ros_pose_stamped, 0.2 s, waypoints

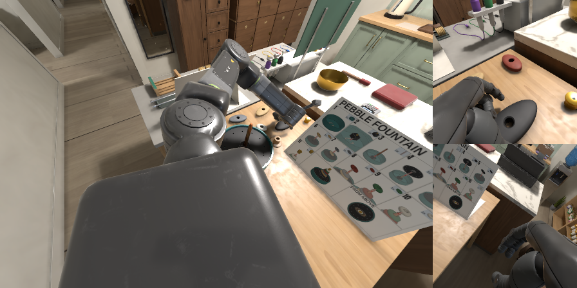R 350 -299 303, -4 13 -99, 94 33 0, 30, tips 15 24 124, 24 69 125, 6 70 125, -10 40 66, -22 40 60. L 503 476 40, 47 -2 -88, -5 -100 0, 55, tips 15 1 125, 15 -94 126, 6 -44 74, -10 -40 66, -22 -39 60. Base. Head 75 56. Camera 9 68 604, 14 53 -83, 96 -26 0
right_pose: {position: {x: 0.3501, y: -0.2993, z: 0.3031}, orientation: {x: -0.576, y: -0.815, z: -0.042, w: 0.057}}
right_gripper: {position: 0.0303}
right_thumb: {thumb_x: 0.0151, thumb_y: 0.0241, thumb_z: 0.1242}
right_index: {index_x: 0.0237, index_y: 0.0692, index_z: 0.1253}
right_middle: {middle_x: 0.0062, middle_y: 0.0695, middle_z: 0.1254}
right_ring: {ring_x: -0.0098, ring_y: 0.0404, ring_z: 0.0657}
right_little: {little_x: -0.0216, little_y: 0.0396, little_z: 0.0595}
left_pose: {position: {x: 0.5029, y: 0.4762, z: 0.0403}, orientation: {x: 0.970, y: -0.027, z: 0.240, w: 0.005}}
left_gripper: {position: 0.0545}
left_thumb: {thumb_x: 0.0150, thumb_y: 0.0009, thumb_z: 0.1246}
left_index: {index_x: 0.0148, index_y: -0.0935, index_z: 0.1258}
left_middle: {middle_x: 0.0060, middle_y: -0.0437, middle_z: 0.0740}
left_ring: {ring_x: -0.0101, ring_y: -0.0403, ring_z: 0.0661}
left_little: {little_x: -0.0216, little_y: -0.0389, little_z: 0.0597}
base: {forward: 0.0000, left: 0.0000, turn_left: 0.000}
head: {pan: 1.305, tilt: 0.983}

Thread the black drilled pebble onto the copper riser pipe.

right_pose: {position: {x: 0.3503, y: -0.2994, z: 0.3030}, orientation: {x: -0.576, y: -0.815, z: -0.042, w: 0.057}}
right_thumb: {thumb_x: 0.0150, thumb_y: 0.0235, thumb_z: 0.1239}
right_index: {index_x: 0.0237, index_y: 0.0689, index_z: 0.1253}
right_ring: {ring_x: -0.0098, ring_y: 0.0404, ring_z: 0.0655}
right_little: {little_x: -0.0216, little_y: 0.0397, little_z: 0.0593}
left_pose: {position: {x: 0.5024, y: 0.4765, z: 0.0225}, orientation: {x: 0.970, y: -0.027, z: 0.240, w: 0.005}}
left_thumb: {thumb_x: 0.0151, thumb_y: 0.0009, thumb_z: 0.1246}
left_index: {index_x: 0.0148, index_y: -0.0936, index_z: 0.1258}
left_middle: {middle_x: 0.0066, middle_y: -0.0433, middle_z: 0.0738}
left_ring: {ring_x: -0.0102, ring_y: -0.0402, ring_z: 0.0654}
left_little: {little_x: -0.0212, little_y: -0.0394, little_z: 0.0593}
base: {forward: -0.0002, left: -0.0001, turn_left: 0.000}
